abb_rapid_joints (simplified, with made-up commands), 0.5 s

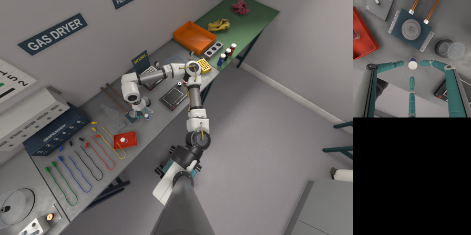R joints 110 54 -96 111 -78 94 -26, 448 -186 87, -1 0 -100, -13 -99 0, 52, tips 0 -33 200, 28 16 199, -28 16 199. Torso joints 314. Camera 65 -54 891, 21 -29 -93, -81 -59 0
MoveAbsJ [110.4,54.2,-95.6,111.0,-78.2,94.4,-26.0], v10, fine, tool0;
g_MoveTo 52.1;
Set_thumb [0.0,-32.7,199.6];
Set_index [28.1,15.9,199.3];
Set_middle [-28.1,16.1,199.5];
Set_torso [314.1];

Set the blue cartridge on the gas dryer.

MoveAbsJ [108.3,54.6,-96.4,111.7,-80.3,92.4,-25.9], v20, fine, tool0;
g_MoveTo 39.8;
Set_thumb [0.0,-25.9,199.0];
Set_index [22.2,12.9,198.8];
Set_middle [-22.2,12.6,199.0];
